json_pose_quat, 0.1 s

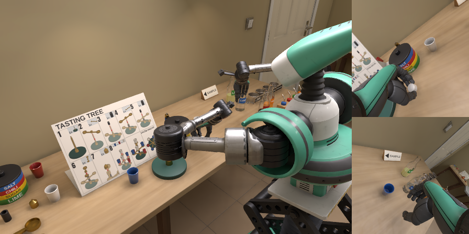R 519 -265 950, -1 -1 -100, 57 -82 0, 37, tips 15 21 125, 21 73 126, 4 73 126, -12 74 122, -27 75 109. L 462 58 869, 0 0 -100, -99 -15 0, 18, tips 14 -29 125, 22 -62 126, 4 -63 125, -12 -56 121, -28 -58 110. Base. Camera -205 772 1556, 66 -55 -51, -65 -76 -3
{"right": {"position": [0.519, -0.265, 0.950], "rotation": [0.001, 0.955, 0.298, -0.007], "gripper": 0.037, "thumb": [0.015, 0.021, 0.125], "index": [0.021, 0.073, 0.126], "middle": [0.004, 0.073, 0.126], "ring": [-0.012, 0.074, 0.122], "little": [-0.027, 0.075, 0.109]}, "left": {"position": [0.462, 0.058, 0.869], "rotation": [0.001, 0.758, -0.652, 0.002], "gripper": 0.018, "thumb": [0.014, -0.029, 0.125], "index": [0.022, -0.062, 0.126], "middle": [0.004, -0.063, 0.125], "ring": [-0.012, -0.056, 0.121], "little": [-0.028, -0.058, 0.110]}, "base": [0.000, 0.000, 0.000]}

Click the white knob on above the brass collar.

{"right": {"position": [0.519, -0.264, 0.950], "thumb": [0.015, 0.020, 0.125], "index": [0.021, 0.072, 0.126]}, "left": {"gripper": 0.003, "thumb": [0.015, -0.041, 0.122], "index": [0.021, -0.054, 0.123], "middle": [0.004, -0.060, 0.124]}}
